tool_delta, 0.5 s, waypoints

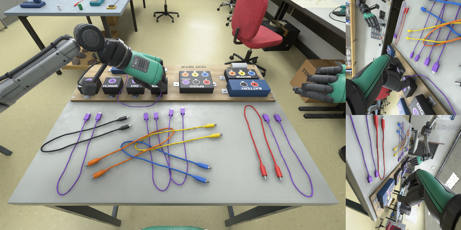R 345 268 314, -21 56 80, -97 0 -26, 12, tips 15 27 124, 15 66 125, 7 43 74, -10 40 66, -21 39 60. L -55 323 379, 11 88 46, -97 -1 26, 13, tips 15 -27 124, 15 -67 125, 6 -43 74, -10 -40 66, -22 -39 59. Base. Head 0 40. Camera 400, 0 77 64, 100 0 0

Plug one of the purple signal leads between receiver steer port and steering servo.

R500500500t500500500i500500500m499500500r500499500l500500500 L444509532478444467499t500499500i500501500m500500499r500500500l501500499 B500500500 E501500
